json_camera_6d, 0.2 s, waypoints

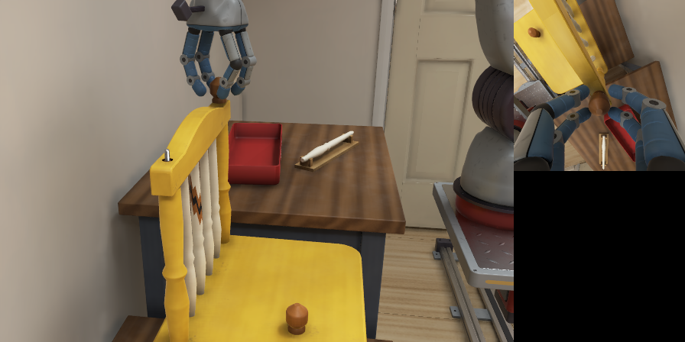R -61 -136 851, 0 93 36, -83 -20 52, 25, tips 19 -21 147, 18 21 147, -18 20 147, -18 -20 147. Base. Camera 1191, 0 -93 -36
{"arm": {"position": [-0.061, -0.136, 0.851], "rotation": [-0.555, 0.297, -0.777, -0.832, -0.196, 0.519], "gripper": 0.025, "thumb": [0.019, -0.021, 0.147], "index": [0.018, 0.021, 0.147], "middle": [-0.018, 0.020, 0.147], "ring": [-0.018, -0.020, 0.147]}, "base": [0.000, 0.000, 0.000]}

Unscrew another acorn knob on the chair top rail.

{"arm": {"position": [-0.062, -0.136, 0.851], "rotation": [-0.893, 0.160, -0.421, -0.451, -0.318, 0.834], "gripper": 0.025, "thumb": [0.019, -0.021, 0.147], "index": [0.018, 0.020, 0.147], "middle": [-0.018, 0.021, 0.147], "ring": [-0.018, -0.020, 0.147]}, "base": [0.000, 0.000, 0.000]}
